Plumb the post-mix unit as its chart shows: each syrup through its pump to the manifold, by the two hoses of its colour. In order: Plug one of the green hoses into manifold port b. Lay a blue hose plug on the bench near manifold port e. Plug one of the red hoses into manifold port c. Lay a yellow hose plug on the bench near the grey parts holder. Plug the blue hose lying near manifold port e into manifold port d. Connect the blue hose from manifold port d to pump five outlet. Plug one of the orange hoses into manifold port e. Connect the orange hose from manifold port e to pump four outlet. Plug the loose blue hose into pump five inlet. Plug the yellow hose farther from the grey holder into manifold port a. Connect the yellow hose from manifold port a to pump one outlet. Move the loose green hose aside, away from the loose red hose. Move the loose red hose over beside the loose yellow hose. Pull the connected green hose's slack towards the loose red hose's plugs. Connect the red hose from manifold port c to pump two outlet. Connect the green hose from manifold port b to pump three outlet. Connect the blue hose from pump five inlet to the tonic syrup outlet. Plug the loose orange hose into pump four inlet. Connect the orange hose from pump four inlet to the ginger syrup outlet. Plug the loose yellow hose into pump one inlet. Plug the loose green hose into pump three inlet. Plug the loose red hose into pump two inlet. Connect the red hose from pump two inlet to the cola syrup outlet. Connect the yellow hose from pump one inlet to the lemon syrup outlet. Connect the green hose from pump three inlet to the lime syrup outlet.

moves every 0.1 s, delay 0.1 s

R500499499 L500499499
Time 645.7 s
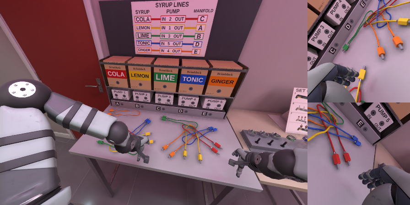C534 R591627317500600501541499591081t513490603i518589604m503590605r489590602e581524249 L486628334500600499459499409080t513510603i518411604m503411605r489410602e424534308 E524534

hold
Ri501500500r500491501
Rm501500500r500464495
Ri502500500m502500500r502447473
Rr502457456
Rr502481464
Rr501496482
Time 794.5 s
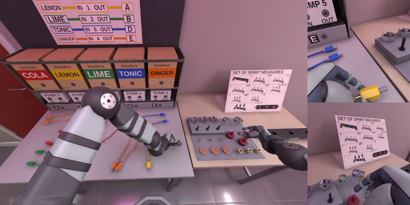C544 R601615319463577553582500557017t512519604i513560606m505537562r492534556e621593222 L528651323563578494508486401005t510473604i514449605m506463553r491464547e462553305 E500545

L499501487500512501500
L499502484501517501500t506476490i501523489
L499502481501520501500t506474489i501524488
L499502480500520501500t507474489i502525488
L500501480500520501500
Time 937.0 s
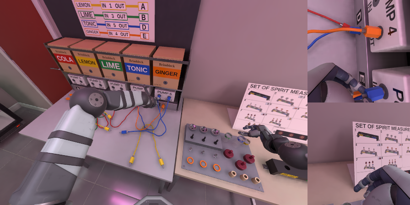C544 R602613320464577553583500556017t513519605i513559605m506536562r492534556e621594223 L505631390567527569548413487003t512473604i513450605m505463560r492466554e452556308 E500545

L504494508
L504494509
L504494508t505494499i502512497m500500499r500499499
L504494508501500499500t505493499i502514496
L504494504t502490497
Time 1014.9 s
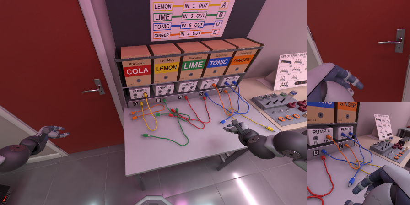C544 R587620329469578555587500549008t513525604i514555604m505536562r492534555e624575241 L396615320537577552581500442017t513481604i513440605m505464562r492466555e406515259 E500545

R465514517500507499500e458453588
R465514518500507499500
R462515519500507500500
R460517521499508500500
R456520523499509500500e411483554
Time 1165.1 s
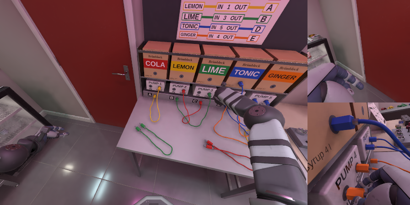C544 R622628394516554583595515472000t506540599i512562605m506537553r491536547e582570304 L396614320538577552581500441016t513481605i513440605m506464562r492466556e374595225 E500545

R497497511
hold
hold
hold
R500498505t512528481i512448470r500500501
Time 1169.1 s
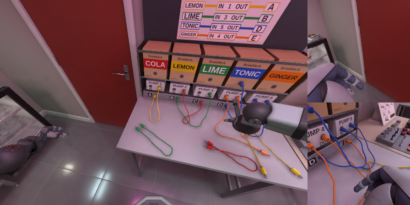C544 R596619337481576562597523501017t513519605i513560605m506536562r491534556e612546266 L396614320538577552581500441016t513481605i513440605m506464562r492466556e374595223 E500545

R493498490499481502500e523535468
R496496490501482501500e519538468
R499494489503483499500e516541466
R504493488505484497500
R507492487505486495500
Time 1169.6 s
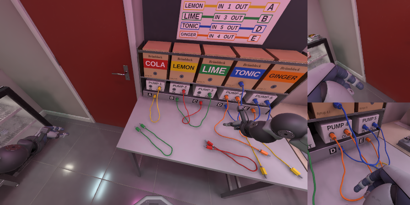C544 R593618332461576552591524533017t513519605i513560605m506536562r491534556e623566249 L396614320538577552581500441016t513481605i513440605m506464562r492466556e374595223 E500545

R509491487506488494500
R511492486506490493500
R512493486505492493500e498529471
R512495486504494493500
R511497487503495494500
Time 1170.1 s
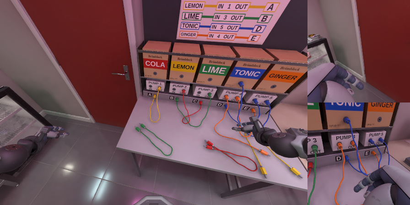C544 R599614325460576552585509552017t513519605i513560605m506536562r491534556e624585232 L396614320538577552581500441016t513481605i513440605m506464562r492466556e374595224 E500545

R509497490503497495500
R507498492502498496500
R505499494501499497500
R502499496501499498500
hold
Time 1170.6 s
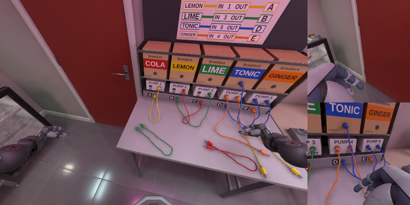C544 R603613321464577553583500556017t513519605i513560605m506536562r491534556e622593224 L396614320538577552581500441016t513481605i513440605m506464562r492466556e374595224 E500545

hold
hold
B500498499
B500494498
B500488496
B501482493
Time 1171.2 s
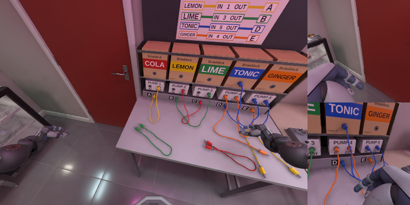C544 R603613320464577553583499556017t513519605i513560605m506536562r491534556e622594223 L396614320538577552581499441016t513481605i513440605m506464562r492466556e374595224 E500545

B501476490
B500470488
B500464486
B501459484
B501454482
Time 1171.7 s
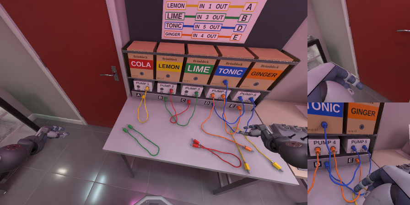C544 R603613320464577553583500556017t513519605i513560605m506536562r491534556e622594223 L396614320538577552581500441016t513481605i513440605m506464562r492466556e375595224 E500545

R502500500 B500450480
B500446478
B501443477
B501439476
B500436475
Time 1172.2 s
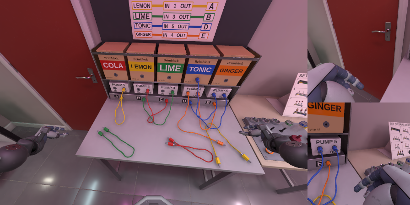C544 R603613321464577553583500556017t513519605i513560605m506536562r491534556e619594224 L396614320538577552581500441016t513481605i513440605m506464562r492466556e371595222 E500545

B500435474
B500433473
B500431473
B500431472
B501432472
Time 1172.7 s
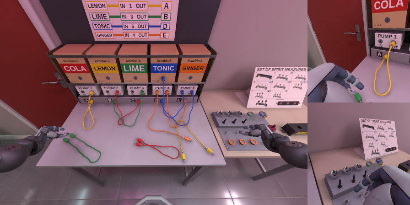C544 R603613320464577553583500556017t513519605i513560605m506536562r491534556e618594224 L396614320538577552581500441016t513481605i513440605m506464562r492466556e371595222 E500545

B501431473
B500432474
B500434474
B500437474
B500439476
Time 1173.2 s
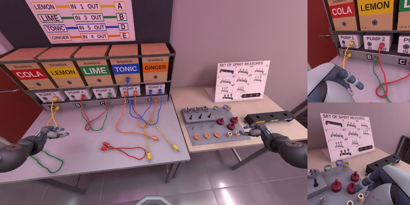C544 R603613320464577553583500556017t513519605i513560605m506536562r491534556e618594224 L396614320538577552581500442016t513481605i513440605m506464562r492466556e370595222 E500545

B500442477
B501446478
B501450480
B501454482
B500459484
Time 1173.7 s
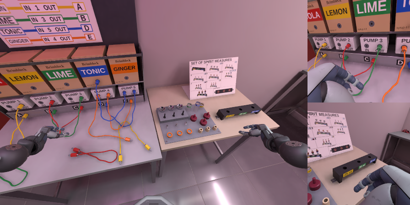C544 R603613321464577553583500556017t513519605i513560605m506536562r491534556e618594224 L396614320538577552581500442016t513481605i513440605m506464562r492466556e371595223 E500545

B500464485
B501469488
B501475490
B500481493
B500487495
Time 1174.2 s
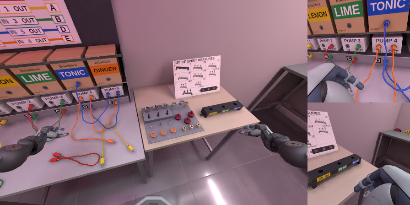C544 R602613321464577553583500556017t513519605i513560605m506536562r491534556e620594224 L395614320538577552581500442016t513481605i513440605m506464562r492466556e372595223 E500545

B500493497
hold
hold
hold
hold
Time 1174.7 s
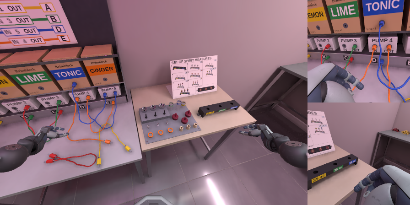C544 R603613321464577553583500556017t513519605i513560605m506536562r491534556e621594223 L396614320538577552581500442016t513481605i513440605m506464562r492466556e374595224 E500545

hold
hold
hold
hold
L503504501500506499500
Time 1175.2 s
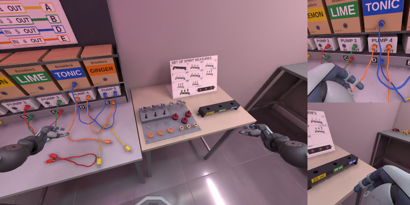C544 R603613321464577553583500556017t513519605i513560605m506536562r491534556e621594223 L396614320538577552581500441016t513481605i513440605m506464562r492466556e374595224 E500545

L508509503499512498500e503505493
L510511504498516497500
L511510504498519496500
L511509505498520496500
L511508505498520496500
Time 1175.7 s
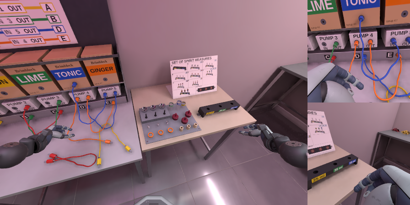C544 R603613321464577553583500556017t513519605i513560605m506536562r491534556e622594223 L401619322554576537563494422016t513481605i513440605m506464562r492466556e375597222 E500545

L511507505497520496500
L511507505497520497500
L512507505497521497500
L512507505496521497500
L512509506496520498500
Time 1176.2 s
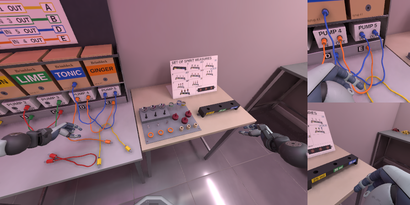C544 R603613321464577553583500556017t513519605i513560605m506536562r491534556e622594223 L408623324568573509528486405016t513481605i513440605m506464562r492466556e373591228 E500545

L512511506496520498500
L511516505496520498500
L510520504496519499500
L508521503497515499500
L505518502498511500500
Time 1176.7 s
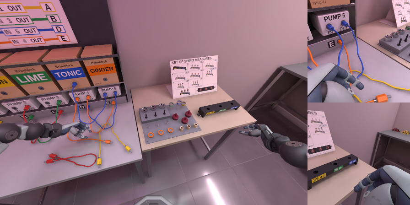C544 R603613320464577553583500556017t513519605i513560605m506536562r491534556e622594223 L414632326567571478492477403016t513481605i513440605m506464562r492466556e371576244 E500545

L502511499
L501503498500501500500
hold
L500499499500500500500
hold
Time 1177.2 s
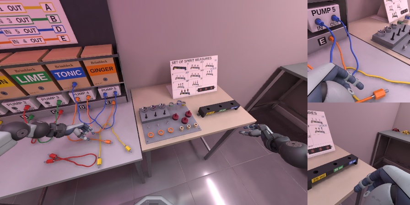C544 R603613320464577553583500556017t513519605i513560605m506536562r491534556e622594223 L415636326566570472485476404016t513481605i513440605m506464562r492466556e372572250 E500545

hold
hold
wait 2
L501499499
hold
hold
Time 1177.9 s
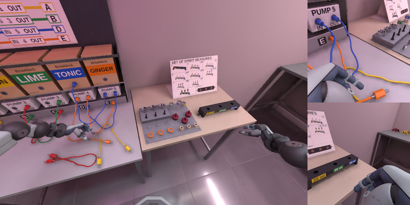C544 R603613320464577553583500556017t513519605i513560605m506536562r491534556e622594223 L415636326566570472485476404016t513481605i513440605m506464562r492466556e372572251 E500545

L500499499
hold
L506500501501500499500
L517503503503501498500
L526509504504501497500
L530516506504501497500
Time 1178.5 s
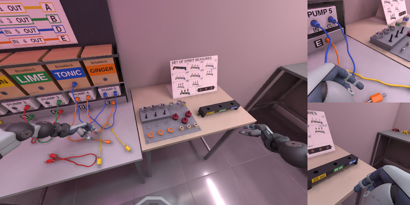C544 R603613320464577553583500556017t513519605i513560605m506536562r491534556e622594223 L420637328567569473484479404016t513481605i513440605m506464562r492466556e372572252 E500545

L524523504503501497500
L512529502
L503530500
L499525499
L499520498501500500500
